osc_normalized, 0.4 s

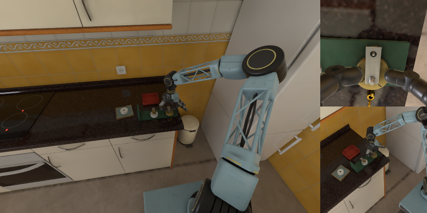R 712 -2 39, 1 0 -100, -2 -100 0, 30, tips 0 -28 158, 30 124 158, 0 26 160, -30 125 157. Camera 21 189 764, 71 -12 -70, -17 -99 0

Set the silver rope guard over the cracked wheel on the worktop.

[0.001, 0.001, -0.013, 0.000, 0.000, 0.000, 0.70, 0.000, 0.027, 0.000, 0.000, 0.000, 0.000, 0.000, -0.030, -0.002, 0.000, 0.000, 0.000]
